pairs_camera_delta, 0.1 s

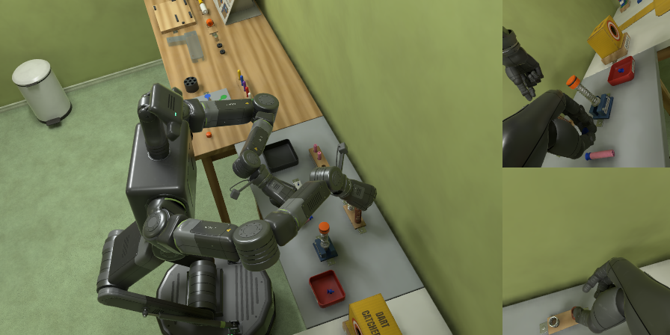R 336 81 1561, 15 18 97, 94 27 -19, 14, tips 15 26 124, 15 68 125, 6 43 74, -10 40 66, -21 39 60. L 128 154 1650, 41 68 61, -70 -20 69, 0, tips 15 -39 123, 23 -48 123, 5 -58 125, -10 -43 56, -22 -42 51. Base. Camera 1466, -14 -63 -76

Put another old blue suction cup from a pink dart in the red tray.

R: position x=+2 y=+2 z=-3 rotation rx=-0.6 ry=+0.3 rz=+0.4 grip=+1 thumb thumb_x=+0 thumb_y=+0 thumb_z=+0 index index_x=+0 index_y=+0 index_z=+0 middle middle_x=+0 middle_y=+0 middle_z=+0 little little_x=+0 little_y=+0 little_z=+0 | L: position x=-4 y=+51 z=-35 rotation rx=-1.0 ry=+3.7 rz=-0.3 thumb thumb_x=-3 thumb_y=-16 thumb_z=-7 index index_x=-1 index_y=+5 index_z=-2 middle middle_x=+0 middle_y=+14 middle_z=-8 ring ring_x=-1 ring_y=+0 ring_z=+0 little little_x=+1 little_y=+1 little_z=+1 | base forward=+0 left=+0 turn_left=+0.0
